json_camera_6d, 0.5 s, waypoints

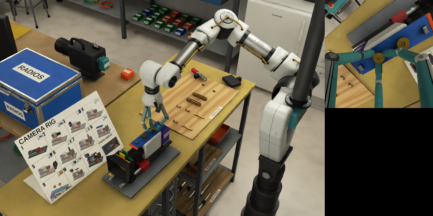R -41 87 1649, 0 77 64, -98 -13 16, 19, tips 0 -16 198, 13 8 199, -14 8 199. Base. Camera 1300, 1 -77 -64
{"arm": {"position": [-0.041, 0.087, 1.649], "rotation": [-0.205, 0.626, -0.752, -0.979, -0.135, 0.155], "gripper": 0.019, "thumb": [0.000, -0.016, 0.198], "index": [0.013, 0.008, 0.199], "middle": [-0.014, 0.008, 0.199]}, "base": [0.000, 0.000, 0.000]}

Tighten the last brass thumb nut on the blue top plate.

{"arm": {"position": [-0.042, 0.086, 1.648], "rotation": [-0.544, 0.540, -0.642, -0.839, -0.352, 0.415], "gripper": 0.004, "thumb": [0.000, 0.000, 0.192], "index": [-0.010, -0.003, 0.189], "middle": [0.007, -0.004, 0.189]}, "base": [0.000, 0.000, 0.000]}
